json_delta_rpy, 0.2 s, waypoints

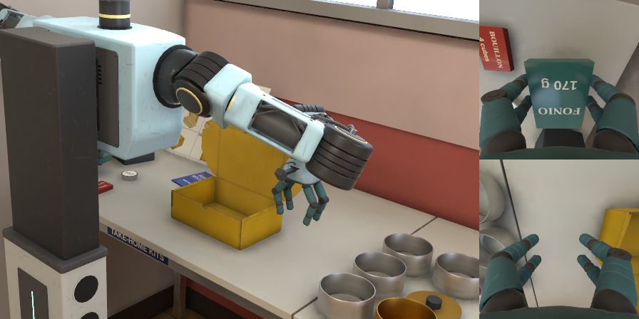R 358 -270 915, 0 0 -100, 1 100 0, 58, tips 19 -37 131, 19 37 131, -19 37 131, -19 -37 131. L 320 499 836, 0 0 -100, -16 99 0, 80, tips 19 48 131, 19 -48 131, -19 -48 131, -19 48 131. Base. Camera -744 -1010 1520, 72 60 -35, 66 -75 6

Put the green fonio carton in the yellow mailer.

{"right": {"position": {"x": -0.1, "y": -0.3, "z": -0.1}, "rotation": {"roll": 0.1, "pitch": 0.0, "yaw": 0.0}, "thumb": {"thumb_x": 0.0, "thumb_y": -0.3, "thumb_z": 0.0}, "index": {"index_x": 0.0, "index_y": -0.1, "index_z": -0.1}, "middle": {"middle_x": 0.0, "middle_y": 0.5, "middle_z": 0.3}, "ring": {"ring_x": 0.0, "ring_y": -0.1, "ring_z": -0.1}}, "left": {"position": {"x": 3.5, "y": -41.2, "z": 45.7}, "rotation": {"roll": -0.1, "pitch": 0.1, "yaw": -0.5}, "grip": 0.58, "thumb": {"thumb_x": 0.0, "thumb_y": -6.2, "thumb_z": 0.8}, "index": {"index_x": 0.0, "index_y": 9.2, "index_z": 0.6}, "middle": {"middle_x": 0.0, "middle_y": 8.8, "middle_z": 0.5}, "ring": {"ring_x": 0.0, "ring_y": -8.3, "ring_z": 0.7}}, "base": {"forward": 0.1, "left": 0.1, "turn_left": 0.0}}
